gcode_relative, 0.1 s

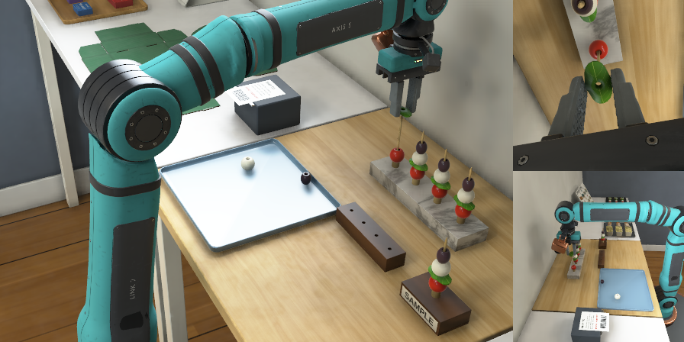R 680 75 165, 0 0 -100, -100 0 0, 25. Camera -93 -864 834, 37 74 -57, 90 -44 0

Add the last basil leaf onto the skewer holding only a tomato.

G91 G1 X-0.3 Y-0.5 Z-6.5 A0.0 B0.0 C0.0 S23.6
